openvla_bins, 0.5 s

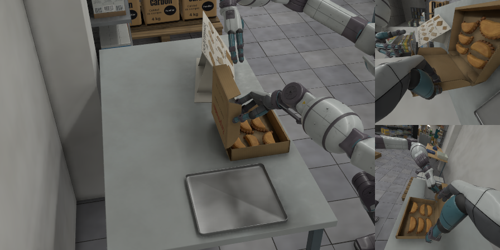R 203 -288 1810, 23 83 51, -15 55 -82, 113, tips 21 -9 153, 30 124 155, 6 125 154. L 177 -28 1686, -80 54 26, 16 61 -78, 0, tips 22 -49 153, 31 -66 154, 6 -67 155. Base. Camera 1195, -5 -80 -60

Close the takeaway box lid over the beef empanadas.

45 154 134 124 167 123 184 128 135 128 128 117 128 128 119 128 128 128 128 128 128 128 1 128 128 128 128 128 128 128 128 128 128 128 128
